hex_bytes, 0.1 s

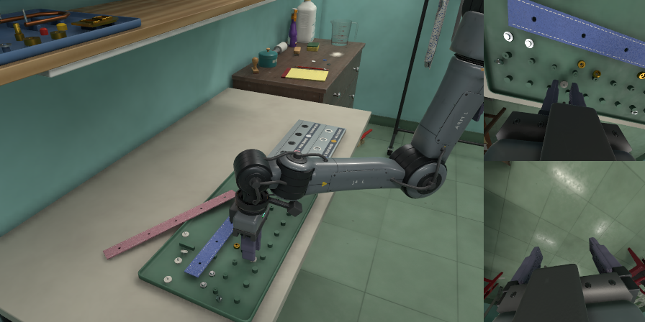R 840 581 1253, 0 100 0, 97 0 23, 94. L 17 589 586, 0 100 0, 36 0 93, 24. Base. Camera 627, 0 52 85, 100 1 0

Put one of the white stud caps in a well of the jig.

8008008008008008000008098038337FA7F3800BD7800800800
